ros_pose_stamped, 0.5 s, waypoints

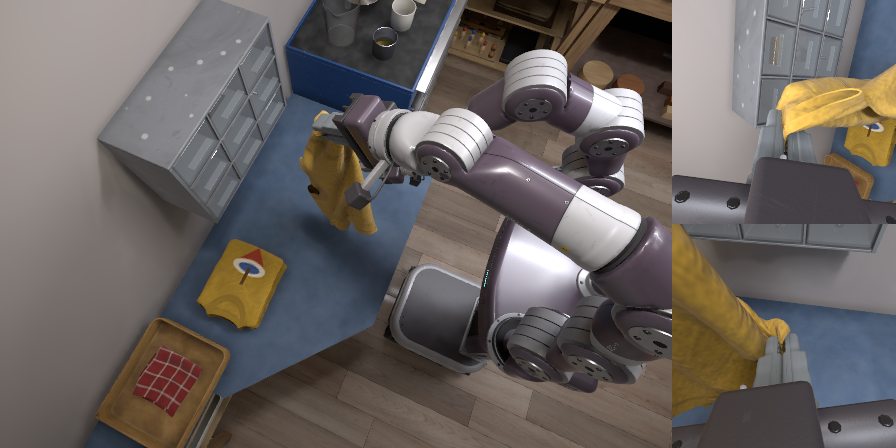R 537 -82 1102, 88 20 -44, 28 -95 14, 5. L 545 70 1472, 79 -19 -58, -58 5 -81, 7. Base. Camera 396 359 1957, 14 -30 -94, -91 -42 0
right_pose: {position: {x: 0.5368, y: -0.0821, z: 1.1022}, orientation: {x: -0.833, y: -0.158, z: -0.530, w: 0.018}}
right_gripper: {position: 0.0048}
left_pose: {position: {x: 0.5446, y: 0.0696, z: 1.4716}, orientation: {x: -0.578, y: 0.675, z: -0.372, w: 0.268}}
left_gripper: {position: 0.0070}
base: {forward: 0.0000, left: 0.0000, turn_left: 0.000}

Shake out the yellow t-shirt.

right_pose: {position: {x: 0.5331, y: -0.0687, z: 1.0797}, orientation: {x: -0.830, y: -0.143, z: -0.537, w: 0.045}}
right_gripper: {position: 0.0431}
left_pose: {position: {x: 0.5438, y: 0.0610, z: 1.4791}, orientation: {x: -0.572, y: 0.681, z: -0.374, w: 0.263}}
left_gripper: {position: 0.0046}
base: {forward: -0.0002, left: 0.0000, turn_left: 0.000}
